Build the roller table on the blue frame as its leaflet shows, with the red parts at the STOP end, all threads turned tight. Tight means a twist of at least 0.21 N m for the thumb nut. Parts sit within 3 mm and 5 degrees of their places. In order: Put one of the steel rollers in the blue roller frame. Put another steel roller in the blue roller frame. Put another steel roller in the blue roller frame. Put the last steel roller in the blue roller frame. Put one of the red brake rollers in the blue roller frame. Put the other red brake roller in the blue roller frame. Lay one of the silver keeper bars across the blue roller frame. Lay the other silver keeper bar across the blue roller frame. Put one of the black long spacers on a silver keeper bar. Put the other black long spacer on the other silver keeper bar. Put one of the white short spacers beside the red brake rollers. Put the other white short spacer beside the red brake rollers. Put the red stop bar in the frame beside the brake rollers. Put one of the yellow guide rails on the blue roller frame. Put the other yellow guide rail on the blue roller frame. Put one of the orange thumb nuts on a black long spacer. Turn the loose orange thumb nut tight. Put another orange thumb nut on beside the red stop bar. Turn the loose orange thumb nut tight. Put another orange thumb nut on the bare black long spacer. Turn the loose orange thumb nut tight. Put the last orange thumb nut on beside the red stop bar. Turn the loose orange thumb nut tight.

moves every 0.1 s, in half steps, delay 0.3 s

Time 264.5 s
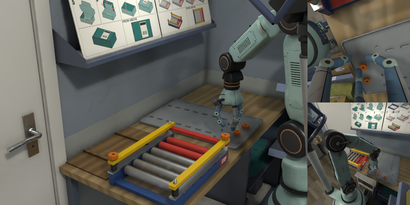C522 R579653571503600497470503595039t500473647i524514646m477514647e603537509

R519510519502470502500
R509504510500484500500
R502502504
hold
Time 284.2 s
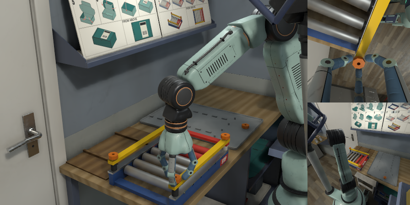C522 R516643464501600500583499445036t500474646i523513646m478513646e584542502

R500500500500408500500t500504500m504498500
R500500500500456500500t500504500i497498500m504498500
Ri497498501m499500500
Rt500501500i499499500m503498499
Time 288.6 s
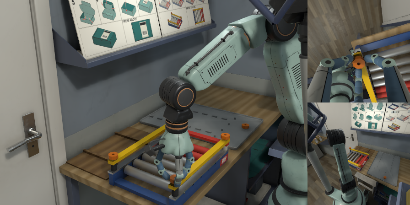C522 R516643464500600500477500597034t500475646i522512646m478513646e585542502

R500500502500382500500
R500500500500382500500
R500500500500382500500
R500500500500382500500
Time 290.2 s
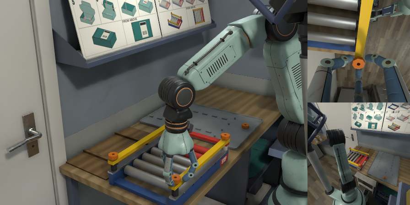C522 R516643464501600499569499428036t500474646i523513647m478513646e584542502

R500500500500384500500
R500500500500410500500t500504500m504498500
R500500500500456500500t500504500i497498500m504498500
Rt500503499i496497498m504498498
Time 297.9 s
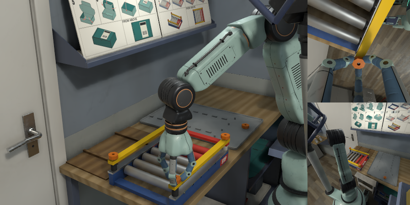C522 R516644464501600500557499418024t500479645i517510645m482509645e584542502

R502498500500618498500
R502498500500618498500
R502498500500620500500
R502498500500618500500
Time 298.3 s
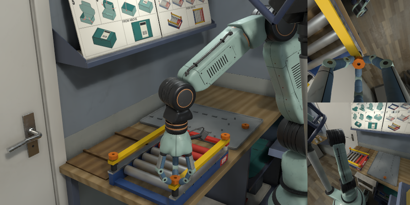C522 R516644464500600499472500404024t500480645i517510645m482509645e584542502

R502498500500618500500
R500498500500620500500
R500498500500618500500
R502498500500618500500t500516492i477488486m522488487
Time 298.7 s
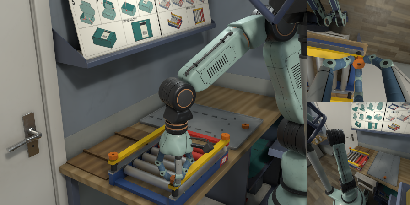C522 R516644464501600500413500451024t500480645i517510645m482509645e584542502

R500498500500618500500t500514494i480491489m517489490
R500498500500620500500t500516492i476493487m518484488
R500498500500620500500t500517491i472496485m518479485
R500498500500620500500t500518491i469497484m518476485
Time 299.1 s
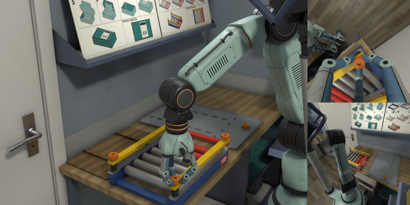C522 R516644464500600500407500538024t500480645i519507645m484512645e584542502

R500498500500622500500i469499484m516475485
R502496502500620502500i468501484m515473484
R502496502500602502500i468504485m514470484
R502500500500500500500
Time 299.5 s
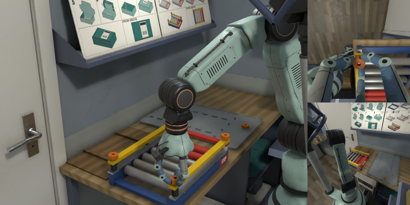C522 R516644464501600500482500598024t500481645i520502644m488517645e584543502

Rt501518491i467508485m511467484
hold
Rt501518491i468507485m513468483
Rt501518491i468507485m513467483
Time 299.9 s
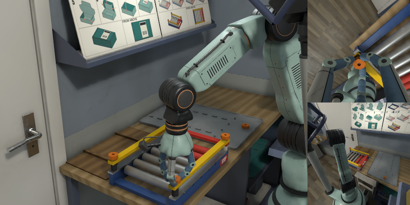C522 R516644464500600500515500599023t500481645i519502644m488516645e584542502

R502500500500500500500t501518491
Rt501518491
R502500500t501518491
Rt501518491
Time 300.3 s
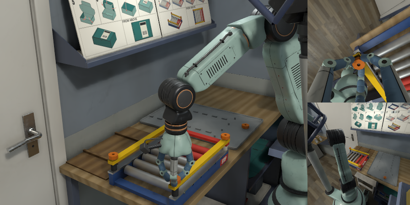C522 R516644464500600500513500599023t500481645i518503645m486516645e584543502

Rt501518491
R500500500500500500500t501518491
Rt501518491
Rt501518491
Rt501518491m515467482
Rt501512494i479500490m515479488
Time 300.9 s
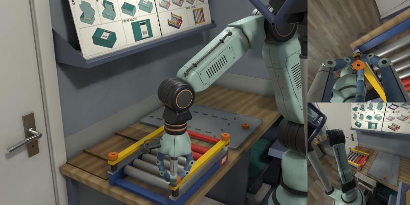C522 R516644464500600500511500599023t500481645i517504644m485515645e584543502

Rt500503499i495501499m503495499
Rt500498500i501501500m499501500
Rt500496500i503503500m496501500
hold
Rm497500500
Rm498500500
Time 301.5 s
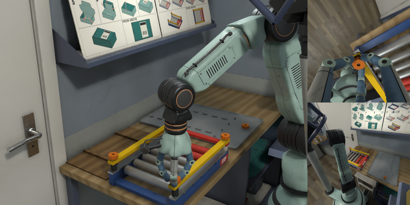C522 R516644464500600500512500599028t500478645i520503645m484518645e584543502

hold
R502496500500502500500
R504484500500504500500
R506474504500500500500
R511466515498492500500
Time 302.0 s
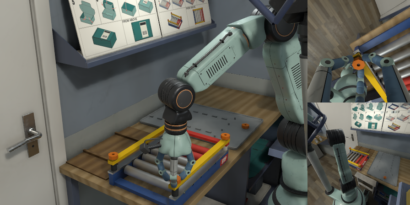C522 R516644464500600500513500599032t500476645i521506645m481518645e584543502

R520466535496486500500t500499501i502503501m498499501
R534476562496480500500t500498501i502506501m497498501
R545486586496476500500t500497501i502506502m496497501
R552496601498474500500i501505502
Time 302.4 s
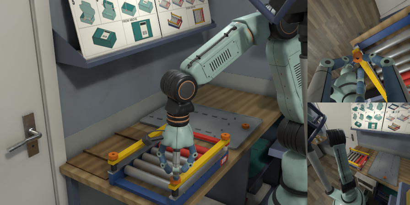C522 R518638466500600499510501600032t500476645i522506645m481518645e587541503

R558502609498474502500i501503501
R561504611498476502500m499499500
R561504611498478502500t500499501
R563502613498478502500
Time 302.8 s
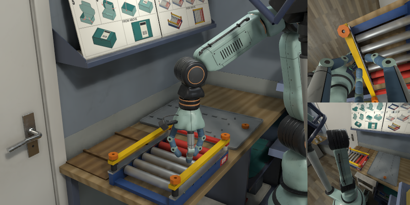C522 R529636488499600495489505599037t500473646i524513647m477514646e607537512

R563500613498478502500
R563498611498476502500
R563498611498476502500
R563500613498476502500
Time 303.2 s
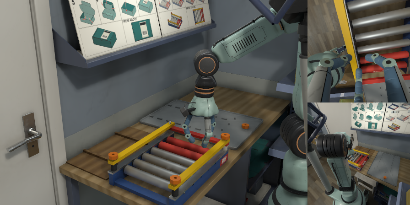C522 R542636513497600491473508596038t500472647i524513647m477514646e622536507

R561502613502474500500
R559508615506470494500
R557516613507468490500
R558528609509466489500
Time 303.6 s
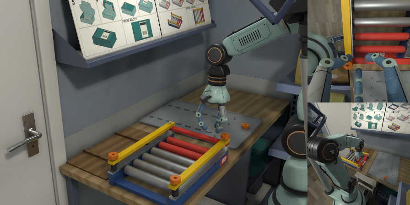C522 R554636533496599488457509590039t500472647i524513647m477514646e623536499

R562534607511466489500
R570538600512468491500
R576540596512470495500
R582540593510472501500
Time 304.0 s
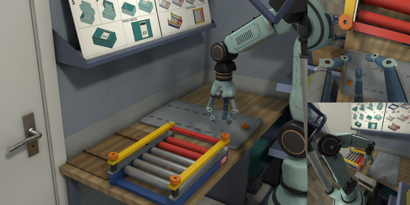C522 R569641560504600493435508575039t500472647i524513647m477514646e609536501

R581540589506474504500
R575540582504476504500
R564536572502478504500
R552530561500482504500
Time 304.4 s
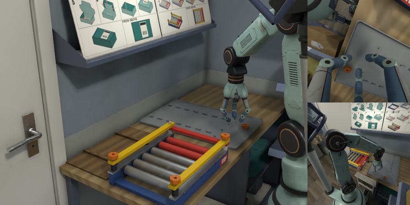C522 R585650580504600500420503560039t500472647i524513647m477514646e602538511

R539526548500488502500
R524518533500492500500
R513510519500496500500
R504504508500498500500
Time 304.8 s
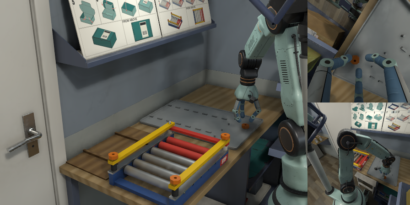C522 R596656592500600500413500550039t500472647i524513647m477514646e600540522

R502502502
hold
R500500500
hold
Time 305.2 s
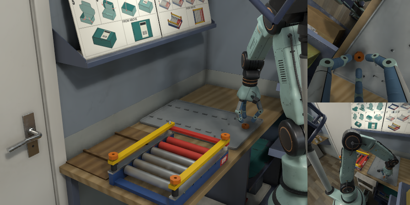C522 R599658596500600499412500547039t500472647i524513647m477514646e600541528

hold
R498508500502500498500
R496518498504500498500
R498526498504500498500
R500530500504500498500
R500526502
